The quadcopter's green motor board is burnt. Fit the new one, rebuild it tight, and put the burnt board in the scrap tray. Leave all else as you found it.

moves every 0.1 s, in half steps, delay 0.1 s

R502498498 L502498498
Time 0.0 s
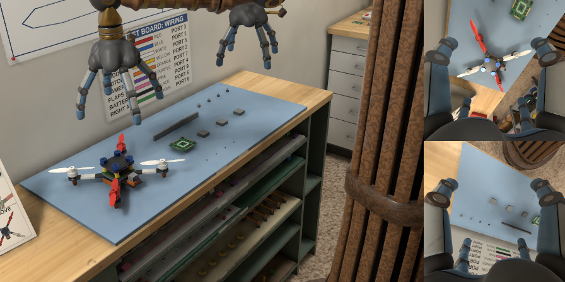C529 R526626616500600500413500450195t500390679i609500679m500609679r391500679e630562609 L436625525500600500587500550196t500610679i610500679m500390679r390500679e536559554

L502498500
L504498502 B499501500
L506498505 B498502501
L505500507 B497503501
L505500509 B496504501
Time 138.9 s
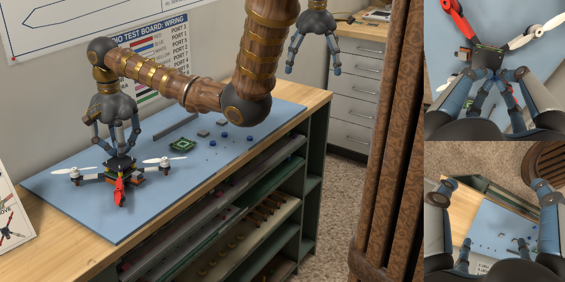C529 R581635619500600500417500444195t500390679i609500679m500609679r391500679e670576565 L429661527500600501412500452016t500518678i517500679m499483678r482500679e516601468

L500498498500398498500e511488533
L500498498500398500500
L500498498498398500500
L500498498498396500500e513484537
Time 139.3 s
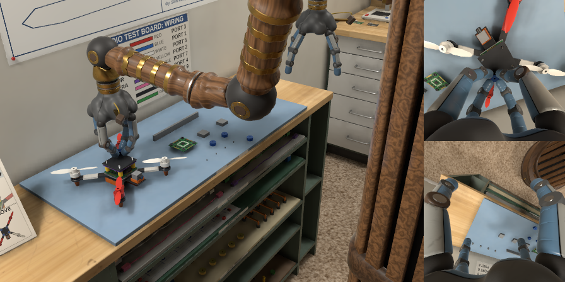C529 R581635619500600500417500444195t500390679i609500679m500609679r391500679e670576565 L429661527500600501471501404016t500518678i517500679m499483678r482500679e519600473

L500498498500396500500
L500498498500398500500e516480542
L498498496500396498500
L498500496500392498500
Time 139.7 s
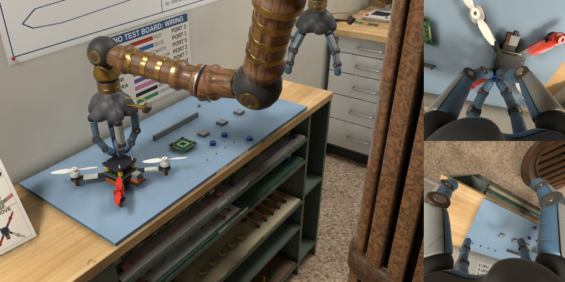C529 R581635619500600500417500444195t500390679i609500679m500609679r391500679e670576565 L429661527500600501547500412016t500518678i517500679m499483678r482500679e522597480

L498498496498392500500e515470552
L500498498498392500500
L500498498498392500500i488502493m502510494
L500498496498392500500e513460555
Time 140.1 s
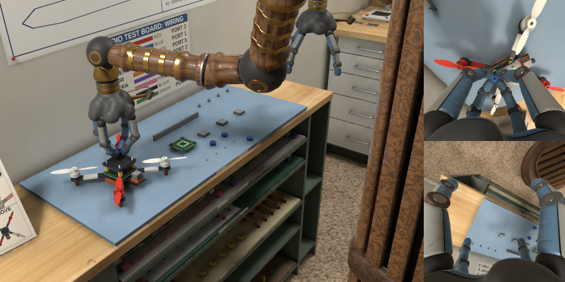C529 R581635619500600500417500444195t500390679i609500679m500609679r391500679e670576565 L429661527500600500599500485016t500518678i517500679m499483678r482500679e527589493

L500498496500392500500
L500498496500392500500
L498498496498392500500e503452555
L498498496498392500500
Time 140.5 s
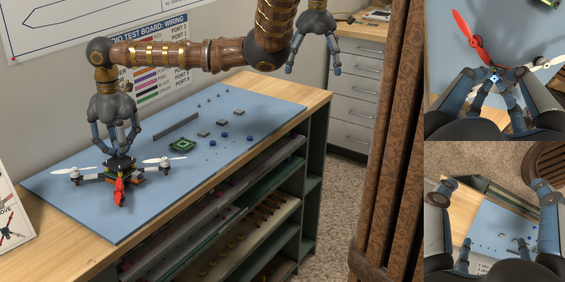C529 R581635619500600500417500444195t500390679i609500679m500609679r391500679e670576565 L429661527501600501578499563016t500518678i518500679m500483678r483500678e530580504

L500498496498392500500
L500498496498392500500
L500498496498392500500m500510495
L500498496498392500500e492448541
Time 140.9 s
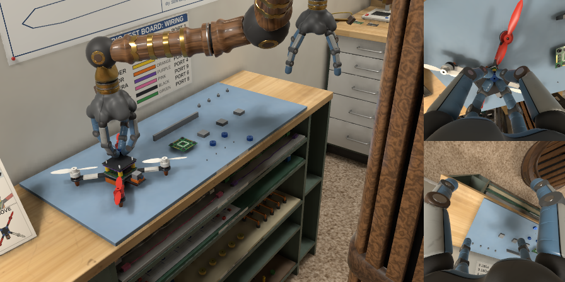C529 R581635619500600500417500444195t500390679i609500679m500609679r391500679e670576565 L429661527501600501517499599016t500518678i518501679m501483678r483500678e530572512

L500498496500394500500
L498498496500396500500
L498498496498398500500
L500498496498398500500
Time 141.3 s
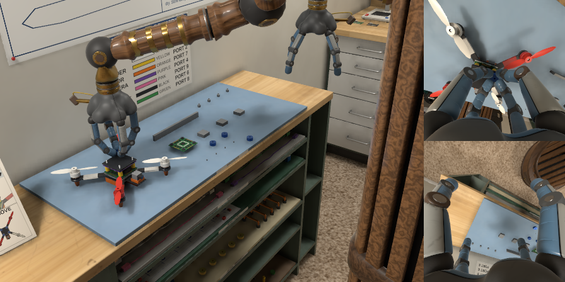C529 R581635619500600500417500444195t500390679i609500679m500609679r391500679e670576565 L429661527501600501441500580016t500518678i517501679m500483678r482500679e529562520

L500498496498396500500e481452528
L500498496498400500500t500494497i489500495m500508497r510500495
L500498498498430500500t500497499i496500498m500503499r504500498
L500496496500468500500t500501500i501500500m500500499r499500500
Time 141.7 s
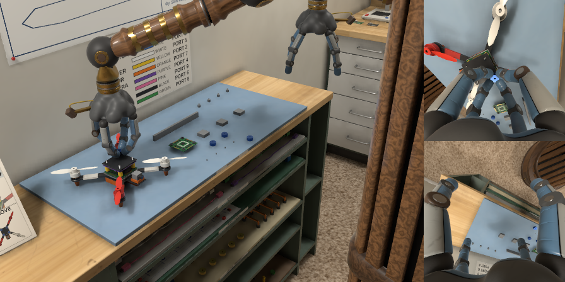C529 R581635619500600500417500444195t500390679i609500679m500609679r391500679e670576565 L429661527500600501402500519016t500518678i517500679m500483678r482501679e526551526

L498496496500490500500t500501500i501500500m500499500
Lt500502499i502500499m500498499r499500499
Lt500502499i502500499m500498499r499500499
Lt500503500i503500500m500497500r498500500
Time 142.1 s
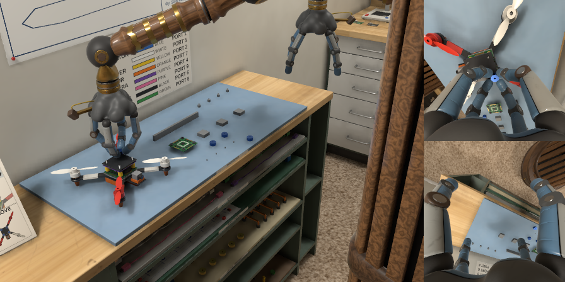C529 R581635619500600500417500444195t500390679i609500679m500609679r391500679e670576565 L429661527500600500401500510021t500521678i519500678m500481678r479501679e525550527

L500500498500504500500t500502500r497500499
L500500498500536500500r498500500
L500498498500576500500i503500500m500498500
L500498496500598500500m500498500
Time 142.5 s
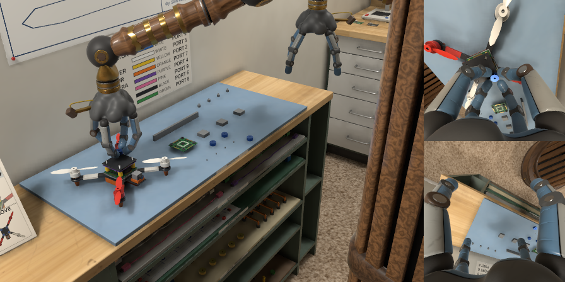C529 R581635619500600500417500444195t500390679i609500679m500609679r391500679e670576565 L429661527500600500408500538025t500523678i522500679m500478678r477501678e526553525

L500500496502604500500
L498502496502604500500t500501501m500499501r499499500e506542474
L498500496502602500500
L500500498502602500500
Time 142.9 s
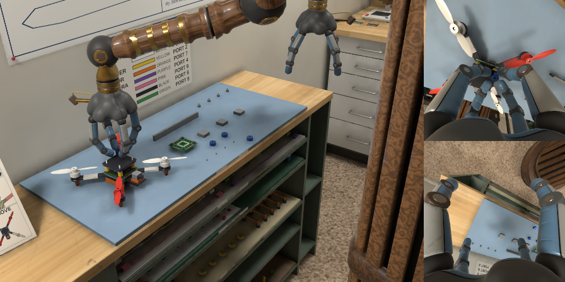C529 R581635619500600500417500444195t500390679i609500679m500609679r391500679e670576565 L429661527500600500453500588027t500523679i524500679m500477679r477500679e529561521

L500500498502604500500
L500500498500604500500
L498500496500606500500
L498500496502608498500e492542459
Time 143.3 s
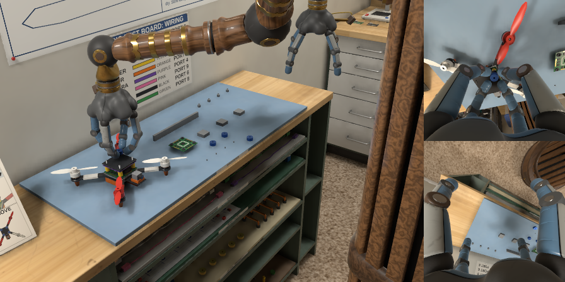C529 R581635619500600500417500444195t500390679i609500679m500609679r391500679e670576565 L429661527500600499540501592028t500524679i524500679m500477679r476500679e531574510

L498502496502608498500
L498500498502606500500
L500500496502606500500
L500500496502608498500e484538454
